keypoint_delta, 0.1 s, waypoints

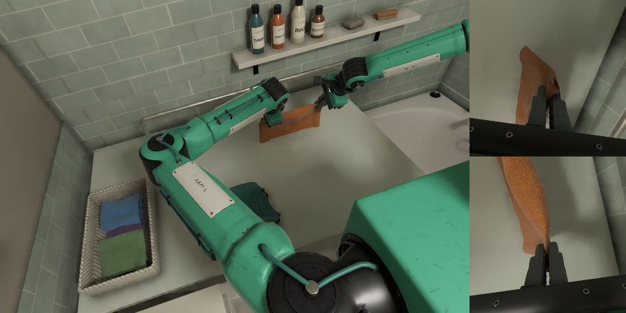R 230 655 811, -36 84 41, -13 -48 87, 5. L 35 654 755, -8 88 48, -28 -48 83, 5. Base. Camera 820, -10 74 67, 99 13 0

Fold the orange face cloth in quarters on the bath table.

R510520491501499503502504494 L520520491503504495501499502 B500500500
